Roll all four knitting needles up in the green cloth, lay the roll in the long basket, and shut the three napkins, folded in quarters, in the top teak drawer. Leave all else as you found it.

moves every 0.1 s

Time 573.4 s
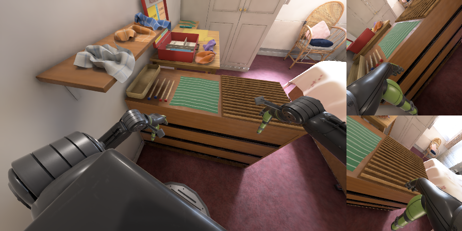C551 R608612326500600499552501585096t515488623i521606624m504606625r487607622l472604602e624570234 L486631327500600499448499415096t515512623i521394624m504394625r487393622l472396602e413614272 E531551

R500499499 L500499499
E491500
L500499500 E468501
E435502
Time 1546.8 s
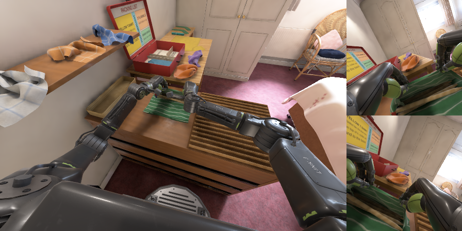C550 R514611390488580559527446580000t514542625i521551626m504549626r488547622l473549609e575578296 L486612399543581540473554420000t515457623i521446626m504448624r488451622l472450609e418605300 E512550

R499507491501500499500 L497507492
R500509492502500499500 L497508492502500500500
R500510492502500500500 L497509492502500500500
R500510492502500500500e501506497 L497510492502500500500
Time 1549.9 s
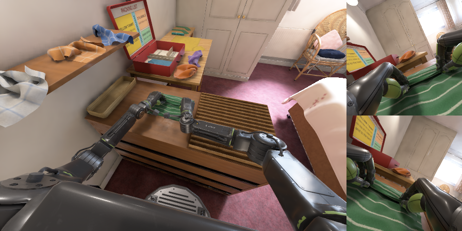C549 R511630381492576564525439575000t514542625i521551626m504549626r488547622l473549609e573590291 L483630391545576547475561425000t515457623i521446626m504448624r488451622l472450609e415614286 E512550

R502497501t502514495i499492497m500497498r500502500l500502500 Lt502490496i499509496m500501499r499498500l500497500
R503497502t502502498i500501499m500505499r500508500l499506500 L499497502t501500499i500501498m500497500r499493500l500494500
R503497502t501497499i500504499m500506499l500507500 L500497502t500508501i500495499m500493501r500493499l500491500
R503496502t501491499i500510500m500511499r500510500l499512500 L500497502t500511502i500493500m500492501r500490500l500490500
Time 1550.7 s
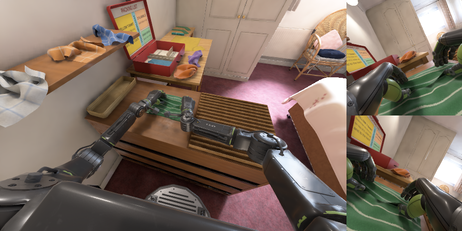C549 R512628382492576565525438575018t515531624i521563625m504563625r488563622l472565609e573590291 L483629392545576547475561425018t515470625i521437625m504437625r487436621l473435609e415613288 E512550

R500498497i500501501m500502501r500502500l500503500 L500498496t500501499i500499500m500499500r500498500l500498500
R499498494r500501500 L499499494r500499500
R498498492t499499501i500501500m500501500r500502500 L499498493t500502500i500498500m500499500r500499500
R498498492r500501500 L498497492l500499500
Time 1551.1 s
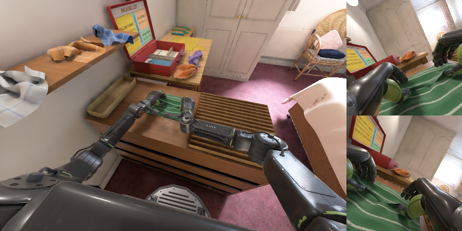C549 R512628381492576565525438575021t515529624i521565625m504565625r488565622l472567609e573590291 L482628390545576547475561425020t515471624i521435625m504436625r487435621l473433609e414614286 E512550

R498498492 L498497491
R498497491499500500500 L498497491
R498495491 L498495491499500501500
R498493490498500501500e503496502 L498494490497500501500
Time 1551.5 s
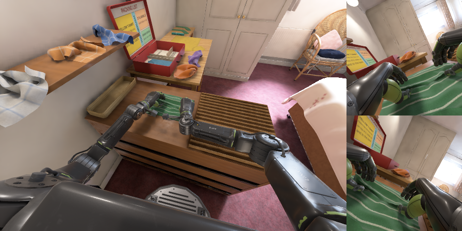C549 R510627377492576564525439575022t515528625i521565625m504565625r488566622l472567609e574591290 L481627386544577546475560424022t515472624i521434625m504435625r487434621l472432609e412615283 E512550

R497492490497500501500 L498491490497500501500
R497491490496500501500 L498490490497500501500
R497490489496500501500 L498490490496500501500
R498490489495500502500 L498491489495500502500
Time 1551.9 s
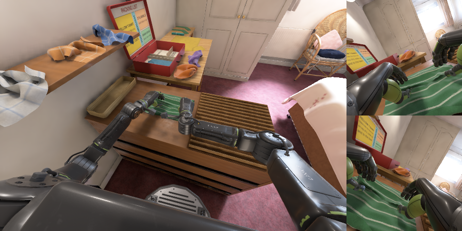C549 R509623372491580559526444579022t515528625i521565625m504565625r488566622l472567609e576589291 L479623382543580542474555421022t515472624i521434625m504435625r487434621l472432609e410614282 E512550

R497490489494500502500 L497490488494500502500
R497489489493500502500 L497489488493500502500
R497489489492500503500 L497489489492501503500
R498490490493500503500 L498490491493501503500
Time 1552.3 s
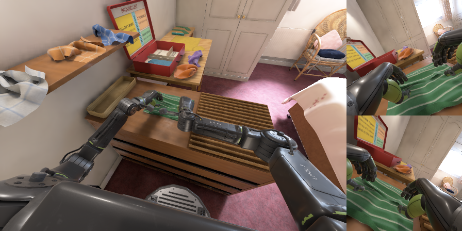C549 R507619368487585550528454584022t515528625i521565625m504565625r488566622l472567609e577587291 L478620377540586533472546416022t515472624i521434625m504435625r487434621l472432609e408612283 E512550

R498493492495500502500 L499492492495500502500
R499495495497500501500 L500495495497500501500
L500497498
R501499499
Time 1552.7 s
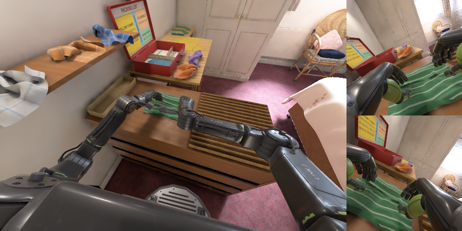C549 R507618366486587547529458586022t515528625i521565625m504565625r488566622l472567609e578586292 L477618376539587529471542414022t515472624i521434625m504435625r487434621l472432609e406611284 E512550

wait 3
R501499500
R501500500 L501499500
hold
hold
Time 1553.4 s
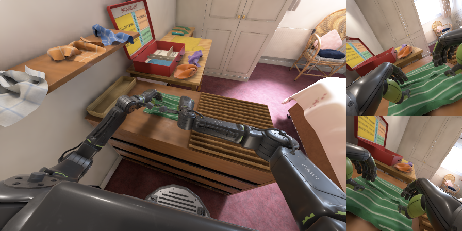C549 R507618366486587547529458586022t515528625i521565625m504565625r488566622l472567609e578586292 L477618376539587529471542414022t515472624i521434625m504435625r487434621l472432609e407611285 E512550

hold
Re499496502 L501499499
Re499495501 Le498495499
R501499500e498495499 L500500499e498492498
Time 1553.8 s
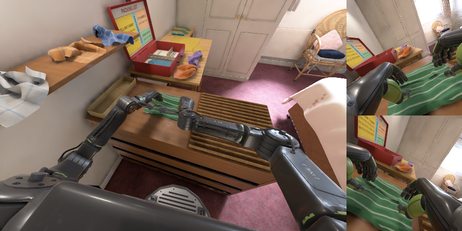C550 R511619366486587547528458586022t515528625i521565625m504565625r488566622l472567609e582585292 L481619376539587530471542414022t515472624i521434625m504435625r487434621l472432609e411610284 E512550

Re498494498 Le500491496
R500500499e497492497 L501500499e502490495
Re497490497 Le502487495
Re497489496 Le502485494
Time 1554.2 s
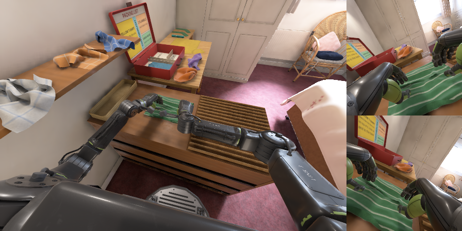C551 R513628363486587547528458586022t515528625i521565625m504565625r488566622l472567609e583590288 L483628373539587530471542414022t515472624i521434625m504435625r487434621l472432609e413614279 E512550

Re497489496 Le502485494
Re496489496 Le503485495
R501499499e496490497 Le503486496
Re496490497 L500498499e502486497
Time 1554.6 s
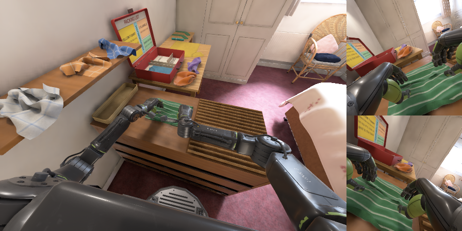C551 R512640362486587547528458586022t515528625i521565625m504565625r488566622l472567609e582597285 L483640372539587530471542414022t515472624i521434625m504435625r487434621l472432609e414620275 E512550

Re497492497 L500498499e502488497
Le502491499
R501498499
hold
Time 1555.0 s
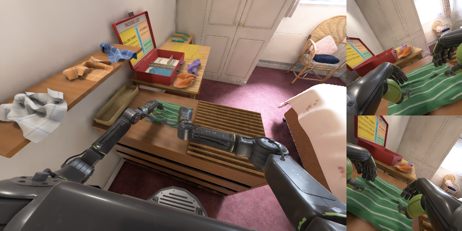C550 R509639364486587547528458586022t515528625i521565625m504565625r488566622l472567609e577594286 L480639374539587530471542414022t515472624i521434625m504435625r487434621l472432609e411615277 E512550

hold
hold
hold
R500499499499500500500m500501500r500501500l500501500 Lt500501500i500499500m500498500r500498500l500499500
R499500498496500501500t500499500i500502500m500502500r500502500l500502500 L498499499496500502500
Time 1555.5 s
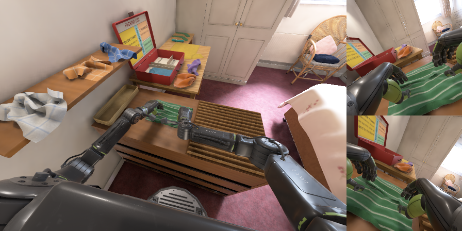C550 R509639364486588546528459587022t515528625i521565625m504566625r488566622l472568609e577594287 L479639374539588529471541414023t515472624i521434625m504434625r487433621l472432609e411615277 E512550

R499501497492501501500t500497500i500503500m500503500r500503500l500503500 L496501499492500504500t500503500i500498500m500497500r500497500l500497500
R498502497489501501500 L494501498490499505500
R497503497486500502500t500497500i500503500m500503500r500503500l500503500 L494502497488499506500t500503500i500497500m500497500r500497500l500497500
R497503496484500503500e495490507 L493502498486500507500
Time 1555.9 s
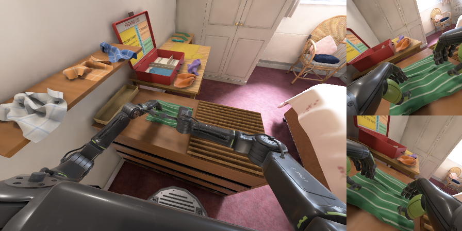C550 R508640363484593532530473592028t515525625i521569625m504569625r488569622l473571609e576592288 L477640373532593517469527409028t515475624i521432625m504431625r487431621l472429609e410612282 E512550

R497503496484501503500t500497500i500503500m500503500r500503500l500503500 L492504498485500508500t500503500i500497500m500497500r500498500l500497500
R497503496484501503500 L492504498485499508500
R498504496484501502500t501497500i500503500m500503500r500502500l500503500 L492504497485499508500t500503500i500497500m500497500r500497500l500497500
R497503496485500502500 L493503497486500507500
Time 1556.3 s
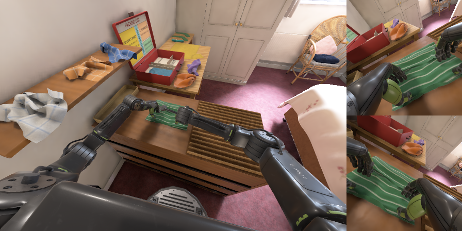C550 R506643360481598509532498595035t515522625i521572625m504572625r488572622l473574609e573589291 L473643371521598495469502405035t515478624i521428625m504428625r487428622l472426609e411608289 E512550

R497504496487500503500t500497500i500502500m500502500r500503500l500503500 L494504498488500506500t500503500i500497500m500498500r500497500l500497500
R499505497490500502500 L496504498491500505500l500498500
R499505498492500501500i500501500m500501500 L498504498493500503500m500499500
R500504498495500501500 L499505498495500502500
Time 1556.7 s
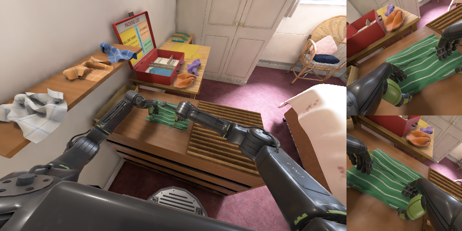C550 R505646359477597491531516594039t515520625i521574625m504574625r488575622l473577609e570589292 L470646370514597479469484406040t514481624i521426625m504426625r487425622l472423609e414605294 E512550

R501505498497500501500 L500505498497500501500
R501506498498500501500 L501505499498500501500
R500506499 L501506499
R500506499499500501500 L500506499499500501500
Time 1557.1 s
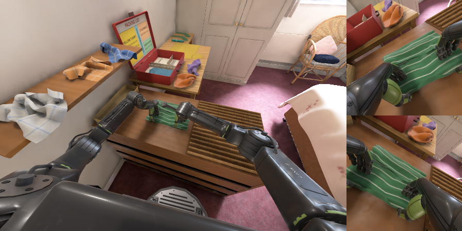C550 R505649358476596488531519593040t515520625i521574625m504574625r488575622l473577609e569590291 L470649370512596476469481407040t514481624i521425625m504426625r487425622l472423609e415605295 E512550

R500506499 L500505499498500501500
R501504499499500500500 L501503499
R501503499499500500500 L501503499
hold
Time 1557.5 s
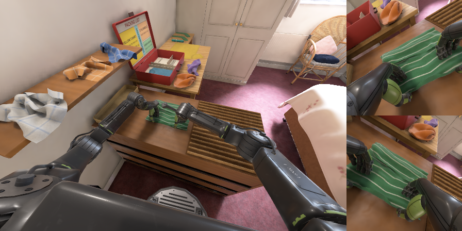C550 R505651358476596487531520593040t515520625i521574625m504574625r488575622l473577609e568590291 L470651370512596475469479407040t514481624i521425625m504426625r487425622l472423609e416606295 E512550

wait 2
L500499498
R500500496 L500499496
R499500493t500499500m501501501e502499500 L499499494m500499500
R498500491e503499500 L498499492
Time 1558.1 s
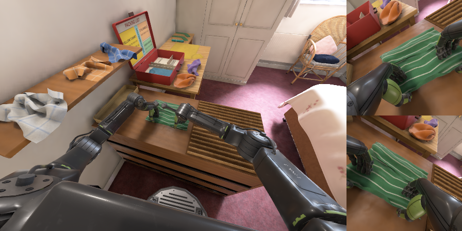C550 R504651357476596487531520593040t515520625i521574625m504574625r488575622l473577609e568590291 L470651369512596475469480407040t514481624i521425625m504426625r487425621l472423609e415606294 E512550

R498500490 L497499490m499499500
R497501489m500501500 L497499489
R497501488i500501500m499501500l500501500 L497499489t501501500r500499500l500499500
R497501487 L497499489
